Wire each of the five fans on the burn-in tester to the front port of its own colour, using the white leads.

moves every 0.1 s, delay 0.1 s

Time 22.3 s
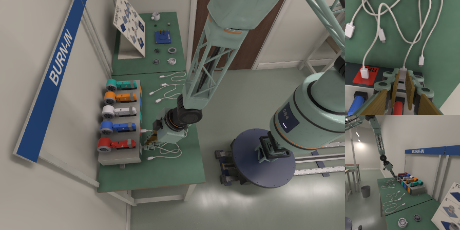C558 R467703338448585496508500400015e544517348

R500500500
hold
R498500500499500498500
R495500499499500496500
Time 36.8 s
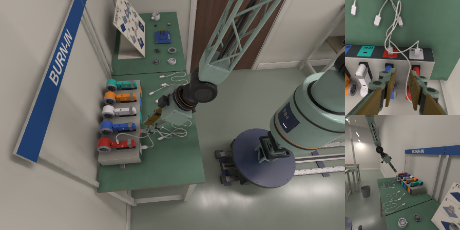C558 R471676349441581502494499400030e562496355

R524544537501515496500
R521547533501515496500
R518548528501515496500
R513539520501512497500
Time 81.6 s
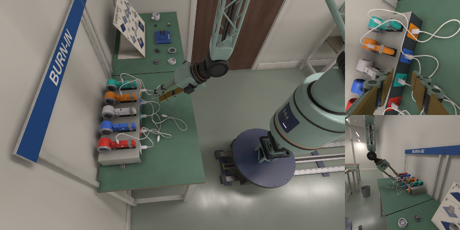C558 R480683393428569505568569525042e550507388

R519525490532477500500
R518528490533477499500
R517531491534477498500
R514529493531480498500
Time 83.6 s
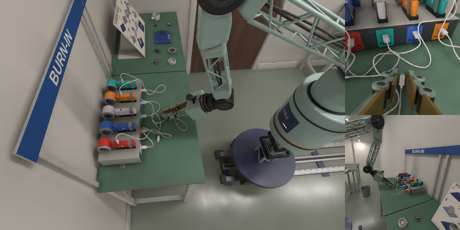C558 R488713388424562516527508596020e524546374

hold
hold
R500501499500500499480
hold
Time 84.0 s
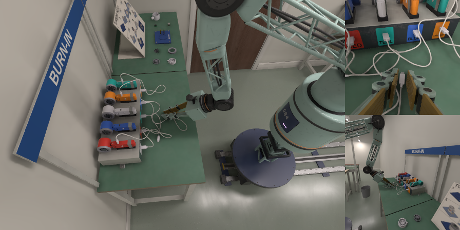C558 R488714388424562516526507596020e523547374

hold
R500500500
hold
hold
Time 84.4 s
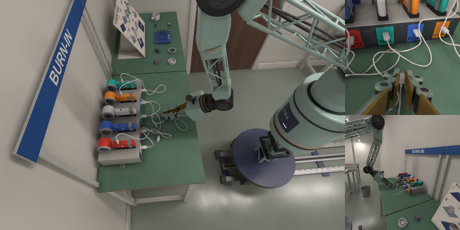C558 R488714387424563516526507596012e524546374

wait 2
R500494500498501501500
R499486500495504501500
R497473499486511502500
R493463498476518502500
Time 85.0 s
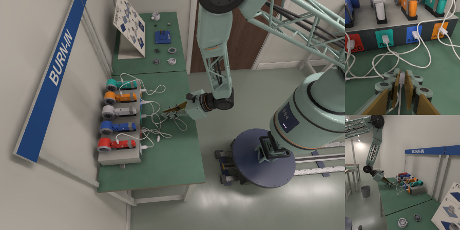C558 R488711388424563516529511595011e525544374

R491459497470522502500
R490459497467524502500
R487462495467525502500
R485467492468525501500
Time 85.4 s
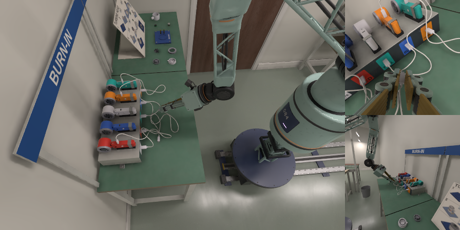C558 R485695386425565513554547570011e538522375

R483471489468525501500
R479475486469526501500
R475480481469526501500
R472484478469526501500
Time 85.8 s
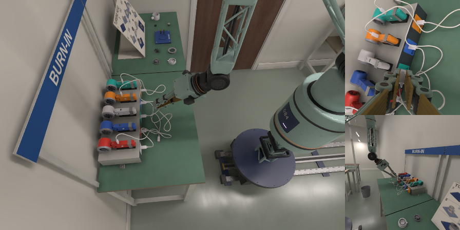C558 R477682382428569510570570516011e550507374

R471484478470527501500
R471485478470527500500
R470487477470527499500
R469492479470528499500
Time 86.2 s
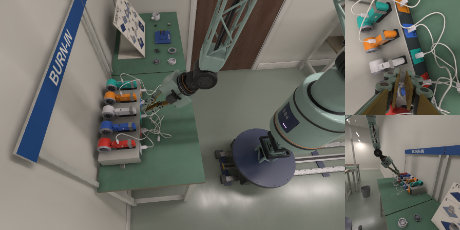C558 R465676373431572507564564457011e556501369

R468496481471528499500
R467501481472528499500
R466503482472528499500
R467505483473527499500
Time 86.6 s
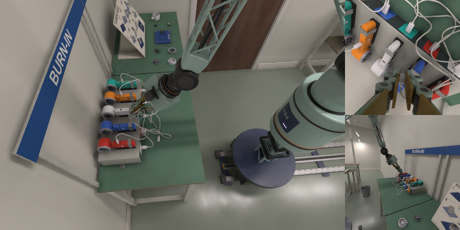C558 R451674364435576503536534413011e555502365

R473508487478523500500
R480510490484517500500
R489509495491509501500
R497508499
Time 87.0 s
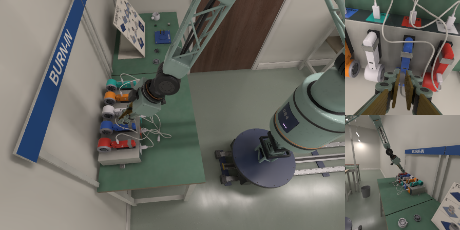C558 R439677358438578500503503400011e550508363

hold
hold
hold
hold
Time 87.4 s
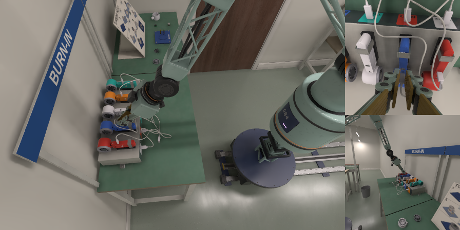C558 R439679357437578500501500400011e548510363

hold
hold
R500502500
R500503500
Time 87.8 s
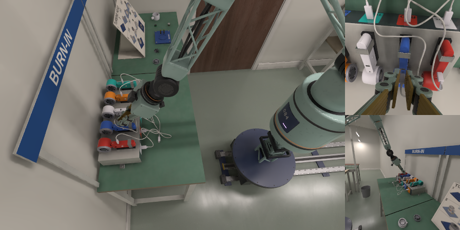C558 R439679357437578500501500400011e548510363

R499506500
R500507500
R500509500
R501509500
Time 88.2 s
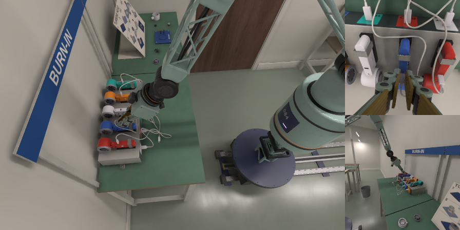C558 R438681357437578500501500400011e547511363

R501510500
R501511500
hold
R501508500
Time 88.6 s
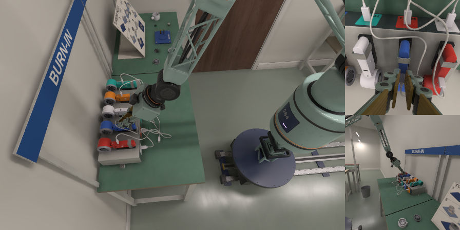C558 R438683358435576500501500400011e546513363

hold
hold
R500504500
R499500500
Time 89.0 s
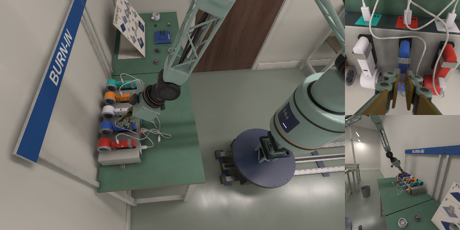C558 R438683358435576500501500400011e546513363

R499499500
R499499500499500500513
hold
hold
